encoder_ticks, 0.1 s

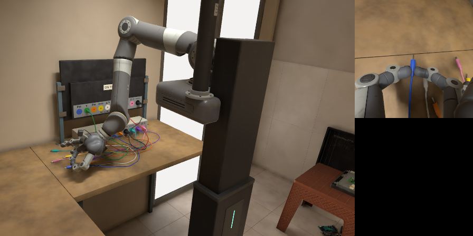R joints -11 76 18 115 -21 -47 62, 427 380 54, 21 68 -71, 98 -17 13, 4, tips 0 -17 158, 30 126 155, 0 10 161, -30 124 158. Torso joints 983. Base. Camera -623 775 675, 69 -65 -33, -66 -74 8
1918,2916,2253,3359,1809,1515,2755,4,0,-17,158,30,126,155,0,10,161,-30,124,158,983,0,0,2048

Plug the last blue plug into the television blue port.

1924,2876,2274,3411,1943,1470,2751,0,0,5,143,30,126,155,0,-22,135,-30,125,158,983,0,0,2048
